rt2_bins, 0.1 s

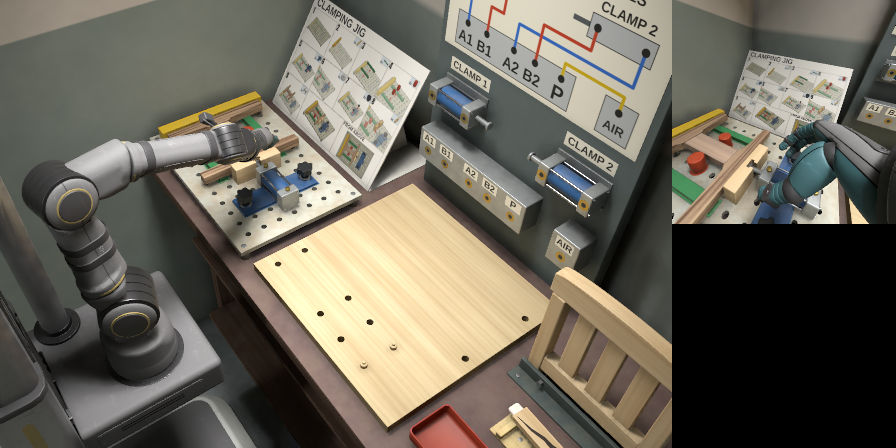R 433 200 180, 0 59 -81, 100 2 2, 51, tips 13 7 105, 18 71 106, 3 71 105. Base. Camera -52 -812 1078, 40 58 -71, 82 -57 0

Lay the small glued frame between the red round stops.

1 128 128 128 128 128 128 94 128 128 128 128 128 128 128 128 128 128 128 128
